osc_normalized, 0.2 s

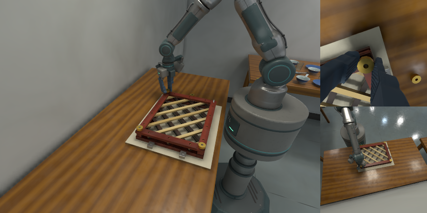R 497 -181 78, -9 -5 -99, -85 -52 10, 26. Base. Camera 585 742 576, -3 -83 -56, -100 3 2

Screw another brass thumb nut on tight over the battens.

[-0.003, 0.027, 0.000, -0.001, 0.002, -0.615, 0.63, 0.000, 0.000, 0.000]
